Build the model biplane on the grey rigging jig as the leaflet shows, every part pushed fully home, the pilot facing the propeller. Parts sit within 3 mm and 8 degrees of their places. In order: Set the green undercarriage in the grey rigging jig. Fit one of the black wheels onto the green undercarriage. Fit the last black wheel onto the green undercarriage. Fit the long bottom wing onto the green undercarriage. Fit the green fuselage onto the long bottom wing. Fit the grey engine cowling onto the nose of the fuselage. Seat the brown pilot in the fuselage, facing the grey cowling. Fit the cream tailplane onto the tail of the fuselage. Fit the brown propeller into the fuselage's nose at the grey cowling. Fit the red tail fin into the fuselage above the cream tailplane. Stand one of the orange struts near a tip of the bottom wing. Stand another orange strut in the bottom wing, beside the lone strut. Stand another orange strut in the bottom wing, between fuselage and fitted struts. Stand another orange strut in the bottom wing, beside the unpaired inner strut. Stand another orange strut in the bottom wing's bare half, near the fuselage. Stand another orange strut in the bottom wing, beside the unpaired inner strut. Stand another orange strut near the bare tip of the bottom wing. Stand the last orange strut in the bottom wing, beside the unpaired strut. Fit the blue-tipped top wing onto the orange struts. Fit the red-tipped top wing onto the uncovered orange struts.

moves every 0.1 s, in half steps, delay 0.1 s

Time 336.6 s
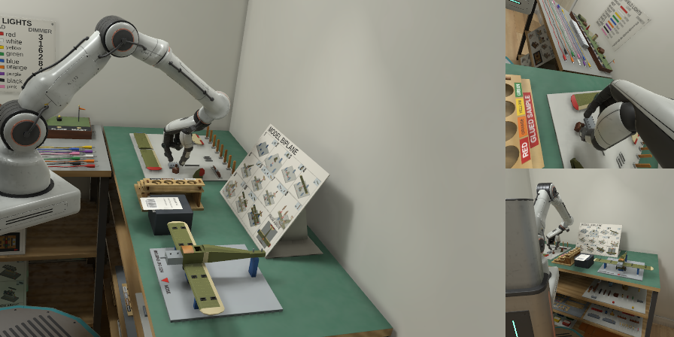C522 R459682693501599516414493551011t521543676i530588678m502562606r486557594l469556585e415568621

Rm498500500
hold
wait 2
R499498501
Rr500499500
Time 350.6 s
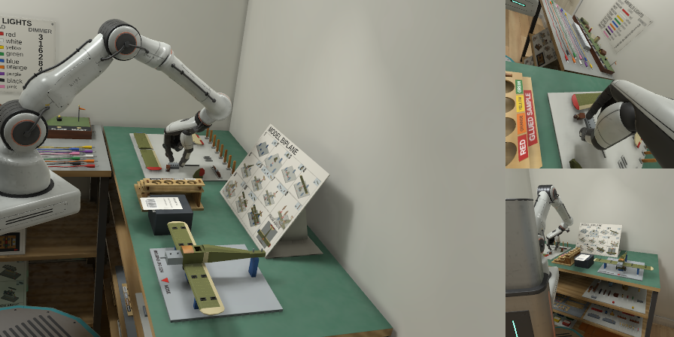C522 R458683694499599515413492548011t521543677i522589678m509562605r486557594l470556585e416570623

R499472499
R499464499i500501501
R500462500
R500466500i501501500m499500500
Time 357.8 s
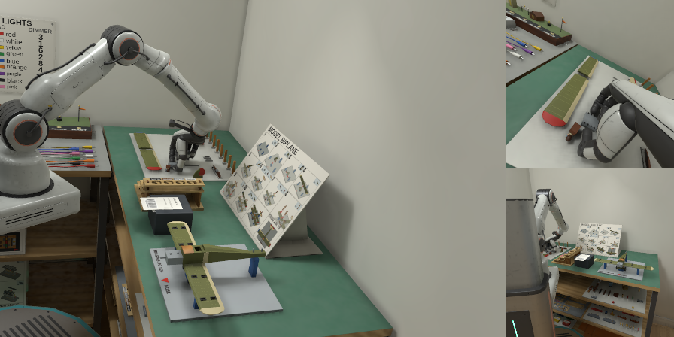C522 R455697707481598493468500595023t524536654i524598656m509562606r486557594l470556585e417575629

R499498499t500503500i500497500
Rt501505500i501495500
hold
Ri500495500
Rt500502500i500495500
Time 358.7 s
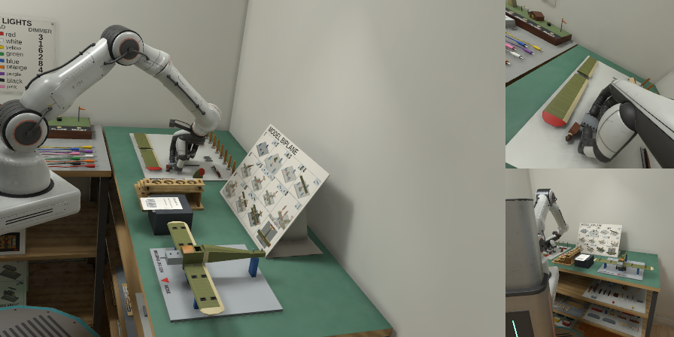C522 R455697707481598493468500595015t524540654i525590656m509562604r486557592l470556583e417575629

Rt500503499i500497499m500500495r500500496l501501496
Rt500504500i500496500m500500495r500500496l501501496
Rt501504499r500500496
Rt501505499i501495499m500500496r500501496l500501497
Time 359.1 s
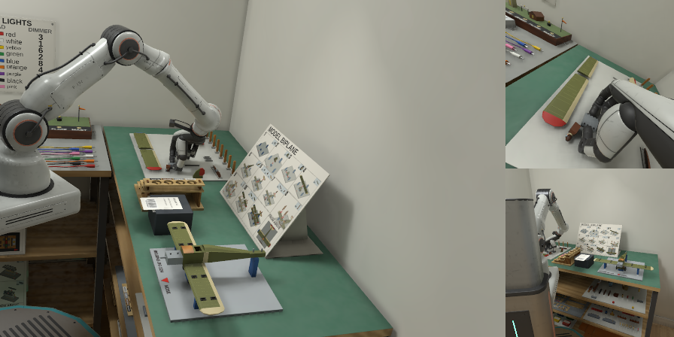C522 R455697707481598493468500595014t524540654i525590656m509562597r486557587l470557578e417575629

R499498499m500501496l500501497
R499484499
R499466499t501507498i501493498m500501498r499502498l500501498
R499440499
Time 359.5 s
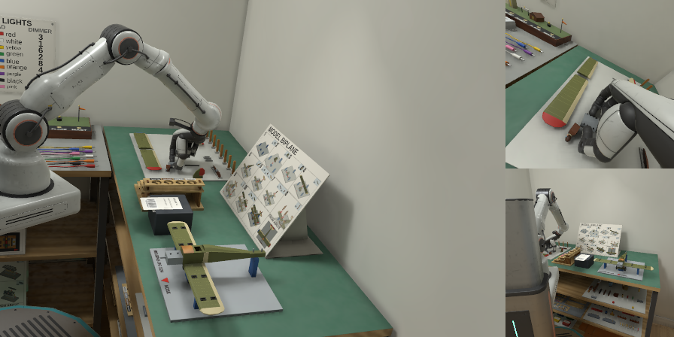C522 R455694707481598493468500595015t524540655i525589657m509563593r486558584l470558575e415573629

R499418499t501509497i501492497m500500498r499501498l500501498
R500402497499502501500m500500497r500501497
R503394492497506500500
R504406473492514503500
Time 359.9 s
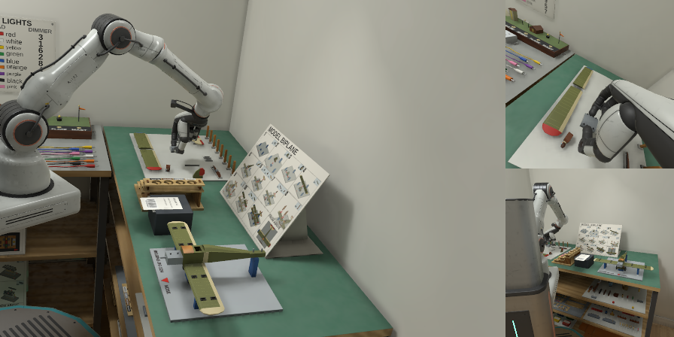C522 R455674706481598493470501595015t525540655i525589657m509563590r486560581l469559573e409565624

R506424455486522503500
R509458443482528504500m500501499r500501499l500501499
R509482441480530506500
R510498439479530504500
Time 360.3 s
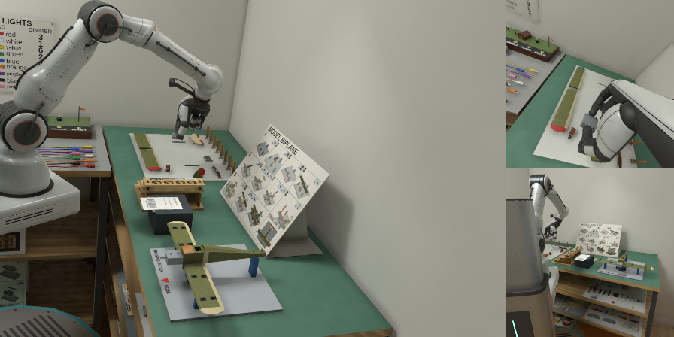C522 R456664695476596486489512599015t525540655i525589657m509564589r486561580l469560572e403558616

R510500436480532503500
R509498438480532503500
R509498438480532503500
R510500439480532503500
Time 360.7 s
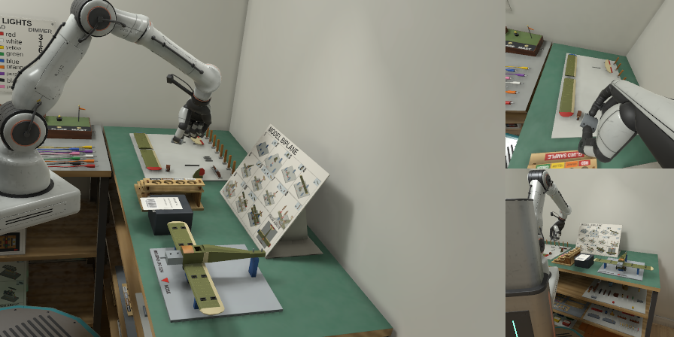C522 R458664681469593479514526596015t525540655i525589657m509564589r486561580l469560572e399554611

R510500436480530500500
R510498436480530500500
R510498434482532501500
R510500434483532500500
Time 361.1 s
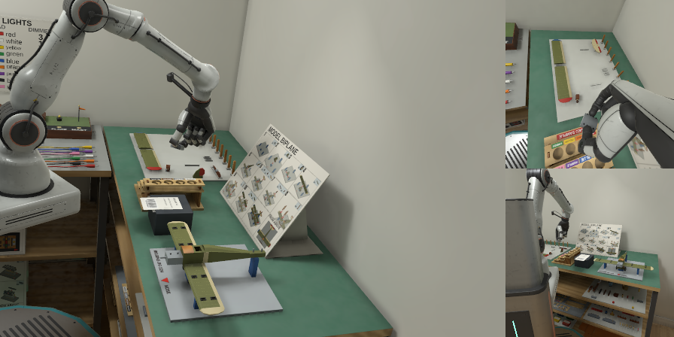C522 R460664667462589476536539585015t525540655i525589657m509564589r486561580l469560572e396551606

R510500434484532499500
R509500432483534497500
R509498432483534497500
R507498434484532499500
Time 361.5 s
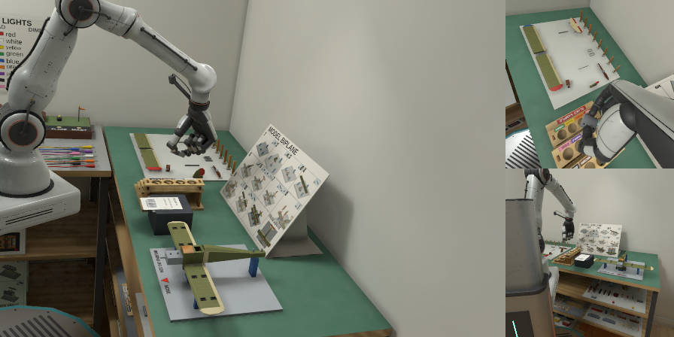C522 R462664653456587477557547568015t525540655i525589657m509564589r486561580l469560572e391548601

R510498434486532497500
R510500431486534494500
R510498431486534494500
R509498432486532494500
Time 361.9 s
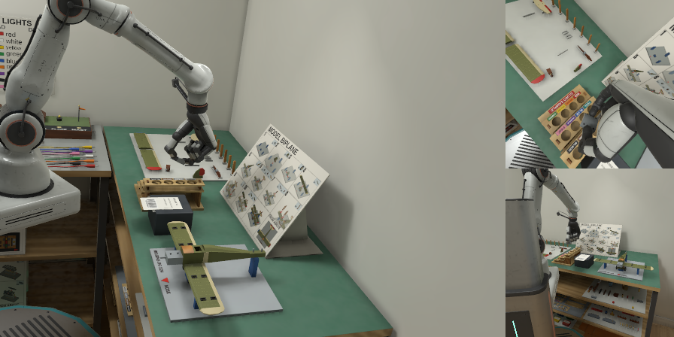C522 R464664638452586481573551546015t525540655i525589657m509564589r486561580l469560572e387546597

R507500431486534494500
R507498431489534494500
R507498428489534494500
R507498428489534492500
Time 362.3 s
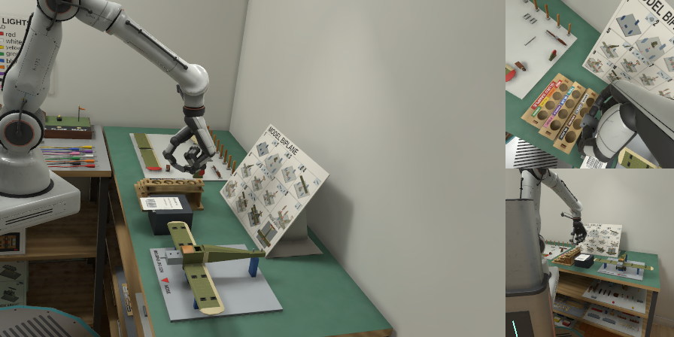C522 R466664624451586487584550521015t525540655i525589657m509564589r486561580l469560572e383545593

R507500428489534492500
R509498426490534490500
R507498428490532490500
R506498426490534490500
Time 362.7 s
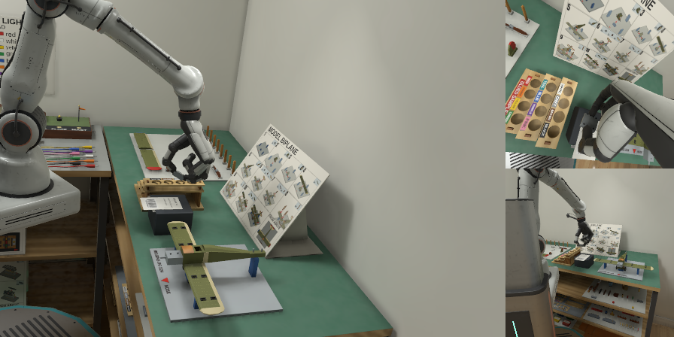C522 R468664608455589495589545494015t525540655i525589657m509564589r486561580l469560572e378544590

R507498425492534489500
R506498426492534489500
R506498426493532487500
R506498424493532487500
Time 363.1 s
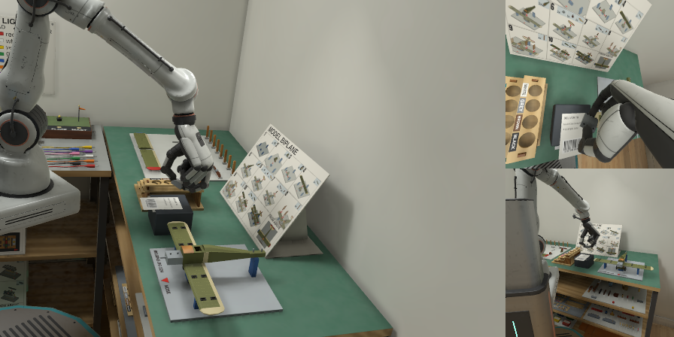C522 R470664592462592502588537469015t525540655i525589657m509564589r486561580l469560572e373543588

R506498424493534487500
R504500425494534486500
R506498424493534484500
R504498422493532484500
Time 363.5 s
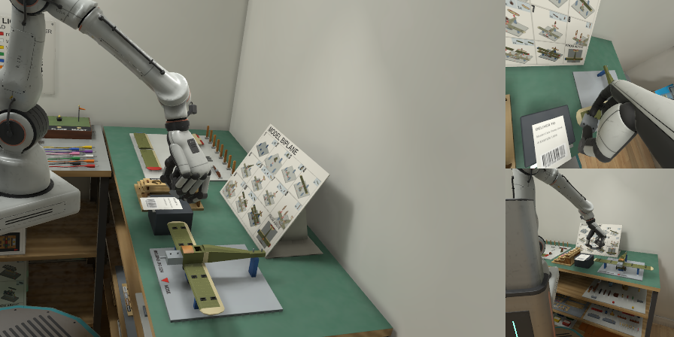C522 R472664576473596508579527445015t525540655i525589657m509564589r486561580l469560572e370542587

R506498421496532484500
R506498421497534483500
R506498421496532482500
R504500419496532482500
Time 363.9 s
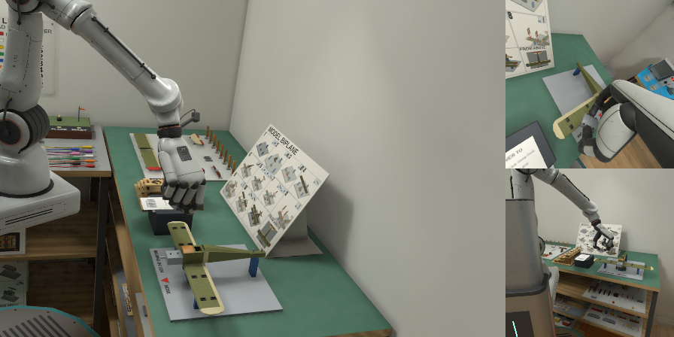C522 R475664559488598512566517427015t525540655i525589657m509564589r486561580l469560572e369542586

R504500419499532482500
R504500419499532482500
R506500418497532480500
R504502419497532480500
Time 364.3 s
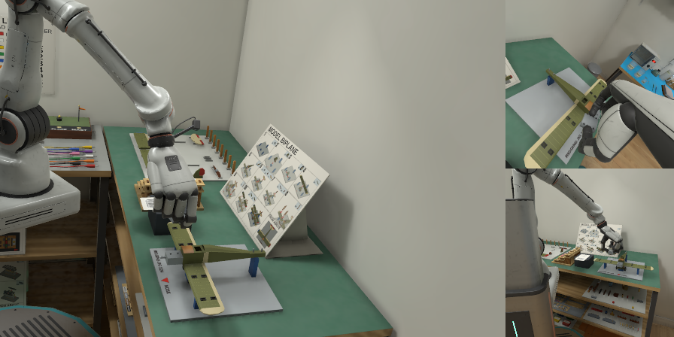C522 R477664541505599514548510413015t525540655i525589657m509564589r486561580l469560572e370542585

R504510425499532482500
R504528445497524486500
R503546463497516492500
R500548483497508494500
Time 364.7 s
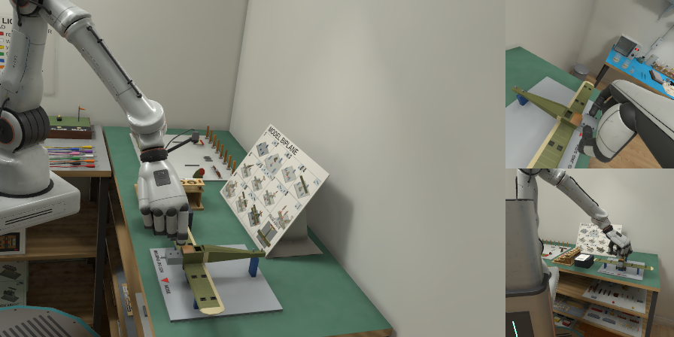C522 R478670528517598513533506406015t525540655i525589657m509564589r486561580l469560572e376543581

R500538494
R499520501
hold
hold
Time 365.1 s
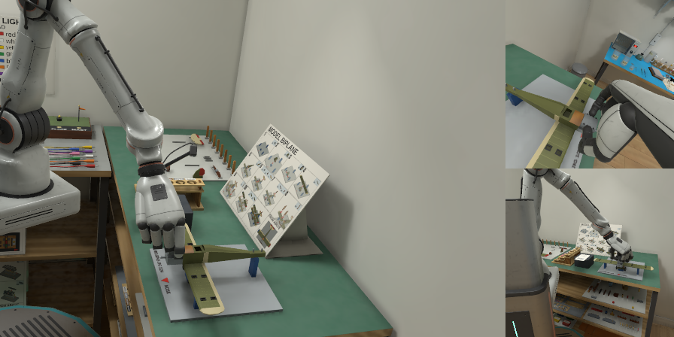C522 R479675527519598511532505405015t525540655i525589657m509564589r486561580l469560572e379544580

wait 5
R500500500
hold
hold
hold
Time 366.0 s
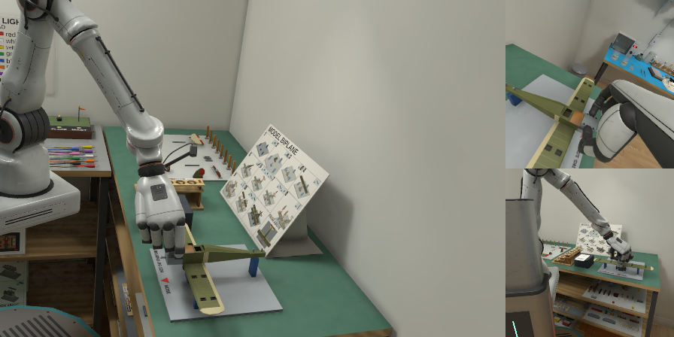C522 R479675527519598511532505405015t525540655i525589657m509564589r486561580l469560572e379544580

R499500501500500497500
R497502503
R497502503499498496500
R500502503499498496500
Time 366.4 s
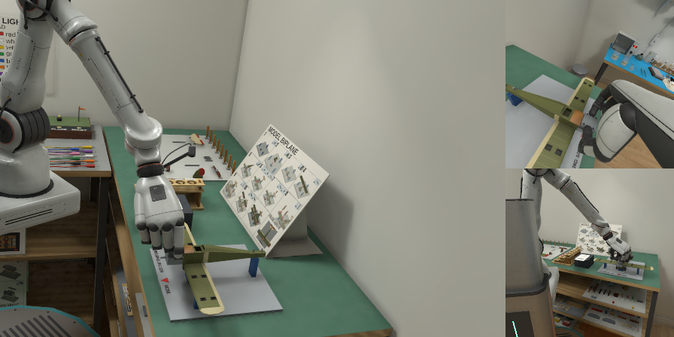C522 R479675527521597511532504405015t525540655i525589657m509564589r486561580l469560572e379544580

R499502501499500496500
R499502501499500496500
hold
hold
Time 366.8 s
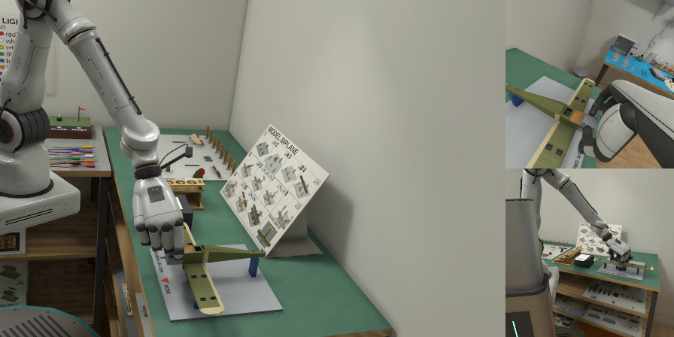C522 R479676527523597510533502406015t525540655i525589657m509564589r486561580l469560572e379544580

R499500501
R499504501
hold
R500502500
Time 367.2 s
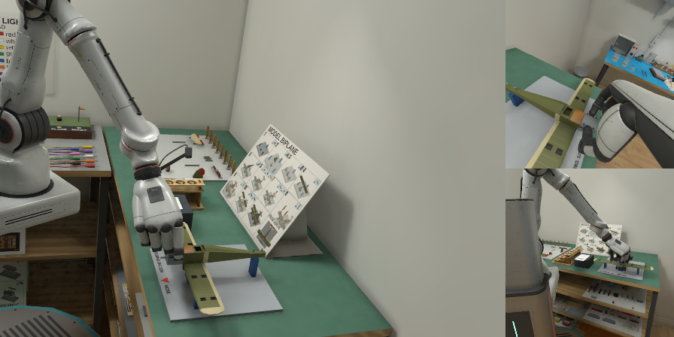C522 R479677527523597510533502406015t525540655i525589657m509564589r486561580l469560572e379544580

hold
R499500501
R499500501
hold
hold
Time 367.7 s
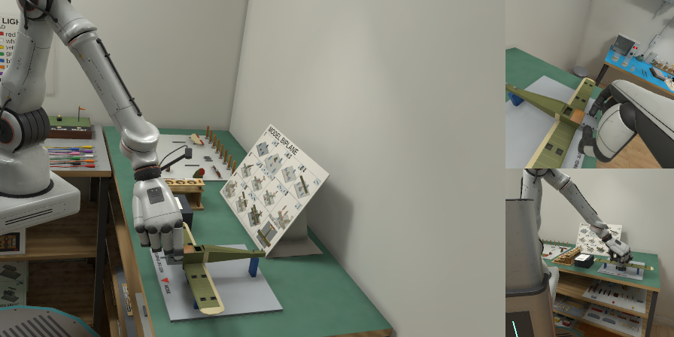C522 R479677527523597510533502406015t525540655i525589657m509564589r486561580l469560572e379544580

hold
R499502501
R499506501
hold
hold
